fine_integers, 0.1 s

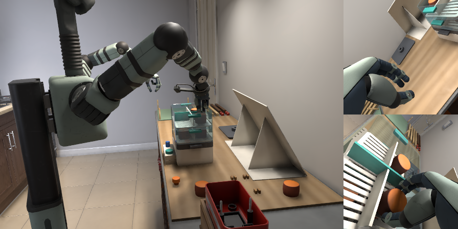R 506 -111 206, -1 0 -100, 65 76 0, 44, tips 13 10 105, 20 67 105, 5 67 105, -9 36 46. L 469 300 274, 0 0 -100, -87 48 0, 15, tips 12 -26 104, 20 -53 105, 5 -53 105, -8 -33 55. Base. Camera -41 -995 462, 41 88 -23, 90 -44 -6
50582,-11139,20581,-10913,-29409,55,4402,1336,1035,10467,2012,6712,10532,520,6681,10527,-906,3606,4633,46861,29997,27356,-15932,27051,-50,1498,1234,-2563,10432,1998,-5295,10539,497,-5347,10503,-807,-3342,5491,0,0,0

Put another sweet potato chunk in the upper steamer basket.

50587,-11145,20576,-10911,-29410,59,5058,1337,712,10462,2011,7055,10530,521,7020,10526,-857,3562,4668,46868,30007,27345,-15930,27051,-41,1531,1234,-2536,10406,1986,-5325,10541,498,-5376,10505,-810,-3341,5501,11,-12,1
